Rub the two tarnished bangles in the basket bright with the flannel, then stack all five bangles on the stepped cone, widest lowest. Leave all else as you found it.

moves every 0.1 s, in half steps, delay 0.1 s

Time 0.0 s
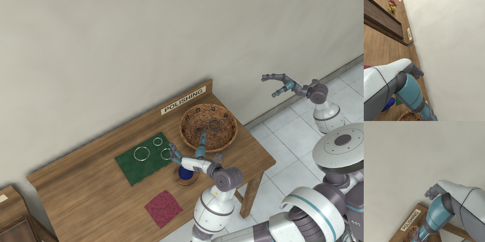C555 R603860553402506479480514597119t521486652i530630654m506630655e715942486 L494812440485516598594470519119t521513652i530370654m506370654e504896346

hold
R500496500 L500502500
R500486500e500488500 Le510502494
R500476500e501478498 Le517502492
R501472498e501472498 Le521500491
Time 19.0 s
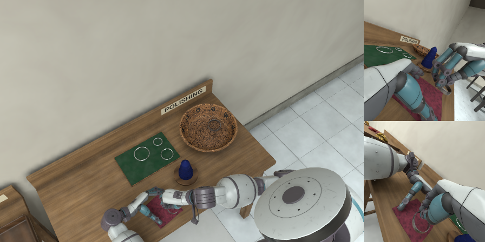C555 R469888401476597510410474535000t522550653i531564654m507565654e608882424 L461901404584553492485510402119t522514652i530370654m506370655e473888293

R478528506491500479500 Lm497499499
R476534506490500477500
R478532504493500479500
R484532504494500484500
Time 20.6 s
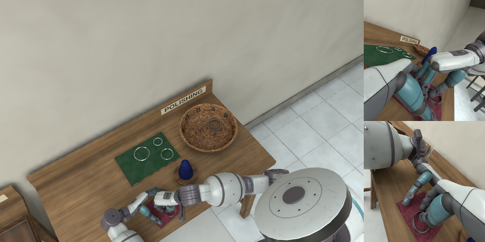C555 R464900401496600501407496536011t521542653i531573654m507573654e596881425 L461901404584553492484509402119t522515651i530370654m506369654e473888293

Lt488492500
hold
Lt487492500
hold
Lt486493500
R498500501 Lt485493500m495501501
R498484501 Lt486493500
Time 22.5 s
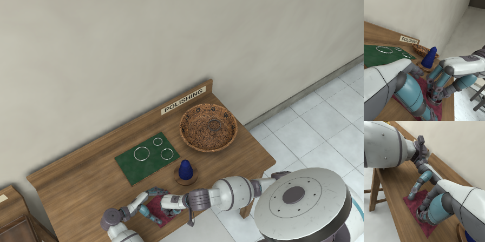C555 R471900398490599503407490536000t522548653i530567655m506567654e605883422 L461901404584553491484510402119t523511652i530370654m506369654e473887293

Rt500505498i500496498m500499499 Lt497496501
Rt502519493i499486494m500495497 Lt494495501
Rt504531486i499478490m500491495 Lt495496500
Rt505534484i499476489m500490495 Lt495496500
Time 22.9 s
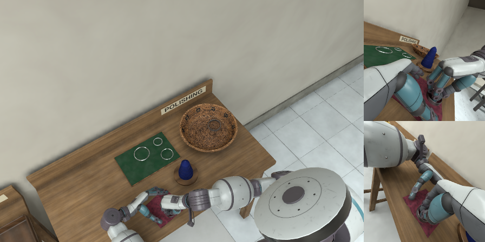C555 R471900398490599503407490536000t521552652i529564654m506563653e605883423 L461901404584553491483510402119t524511652i530370654m506370654e473887293

R499502502
Ri500476488
L502512501
hold
R498506501t505526488i500480491m501495498
R498510501t504519491i500485493m501497499
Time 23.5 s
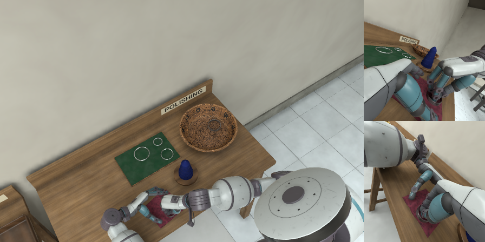C555 R471901398490599503407490536000t520554652i529564654m505561652e605883423 L461901404584553491483510402119t524510651i530370654m506370654e473888293

R499510502t504518492i501485494
Rt507531484i502475488m501492496
L500512500498498499500
Rt506531485 Lm495501501
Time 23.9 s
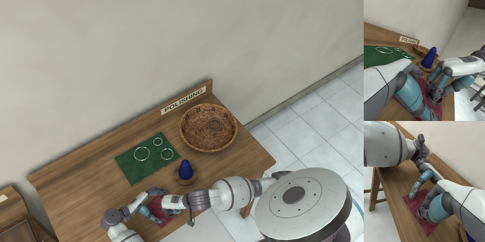C555 R471901398490599503407490536000t520554651i530564654m506561652e606883423 L461901404584553492484510402119t524510651i530370654m505370654e473888293

hold
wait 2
R498502501 Lm496502500
R498494501
R493494502t505521490i498484492m501497498
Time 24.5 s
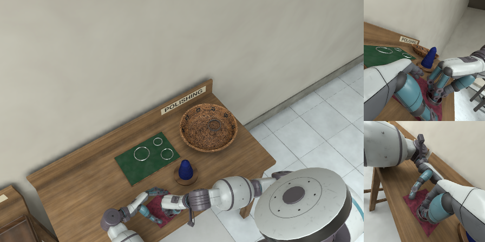C555 R471901398490599503407490536000t520555651i530564654m505561652e605883423 L461901404584553492484511402119t524510652i530370654m506370655e473888293

R491496504t503504498i499497497m501505500 L502512501
R489502503t502491502i500507500m500510502
R486502505t502491502i502506500m500509502
R487502503i501505501
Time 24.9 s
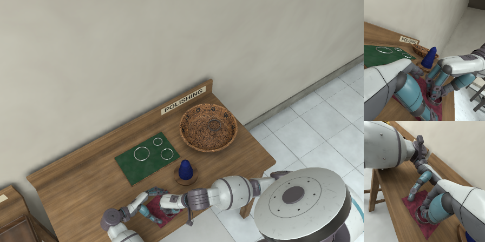C555 R469900398490599503407490536000t520553651i529566654m506565652e604883423 L461901404584553492484510402119t524510652i530370654m506370654e473888293

R492502508m500503501
R499504535t500496501i500503501
R503504551t500495501m500503501
R496504482t500494501e494504492
